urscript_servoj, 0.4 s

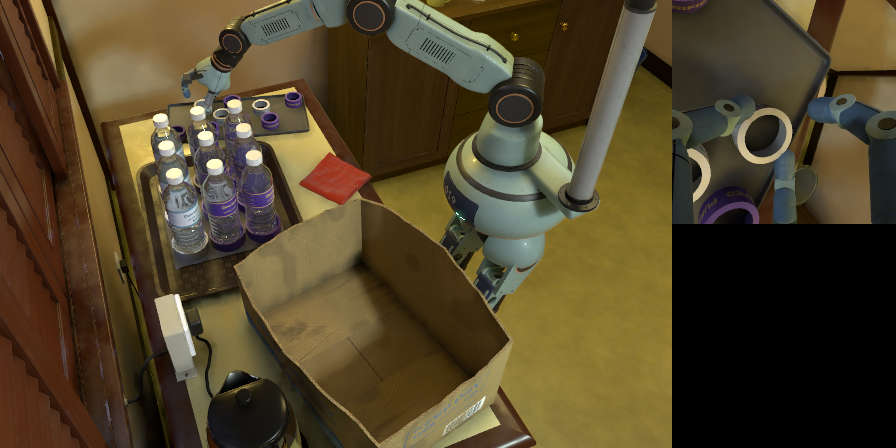R joints 39 54 60 5 29 58, 616 -496 38, 43 -35 -83, -23 -94 27, 48, tips 0 -33 146, 25 14 146, -29 17 146. Torso joints 316. Base. Camera 847 907 1021, -28 -62 -73, -91 41 0
servoj([0.6743, 0.9362, 1.0549, 0.0809, 0.5034, 1.0173])
rq_move(169)
set_thumb([0.000, -0.033, 0.146])
set_index([0.025, 0.014, 0.146])
set_middle([-0.029, 0.017, 0.146])
set_torso([0.316])
set_base([0.000, 0.000, 0.0000])

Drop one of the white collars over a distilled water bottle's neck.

servoj([0.6774, 0.9135, 1.0507, 0.0905, 0.5300, 1.0004])
rq_move(178)
set_thumb([0.000, -0.031, 0.146])
set_index([0.024, 0.014, 0.145])
set_middle([-0.026, 0.015, 0.145])
